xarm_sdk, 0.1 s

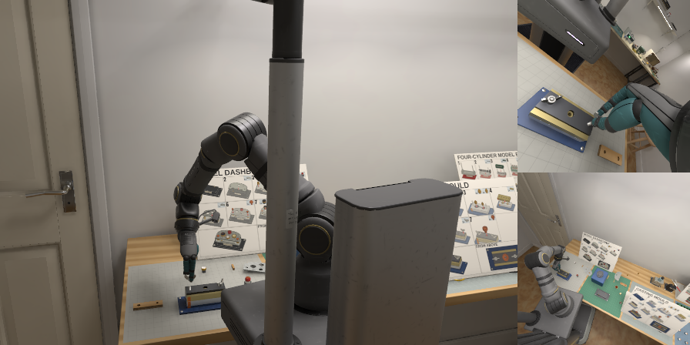R 329 212 909, 0 -1 -100, -93 36 0, 1, tips 13 29 105, 13 48 106, 6 37 56. Base. Camera -630 468 1472, 87 -41 -27, -42 -91 1
arm.set_servo_cartesian([328.6, 212.1, 909.5, -179.9, -0.4, -111.1])
arm.set_gripper_position(7)
arm.move_thumb(12.7, 29.4, 105.1)
arm.move_index(13.2, 48.3, 106.4)
arm.move_middle(5.7, 37.1, 56.3)
base.move(0.0, 0.0, 0.0)

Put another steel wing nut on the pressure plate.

arm.set_servo_cartesian([330.5, 217.2, 896.9, -180.1, 0.3, -110.1])
arm.set_gripper_position(0)
arm.move_thumb(13.7, 37.3, 103.0)
arm.move_index(15.2, 40.4, 104.0)
arm.move_middle(5.6, 37.1, 56.2)
base.move(0.0, 0.2, 0.0)
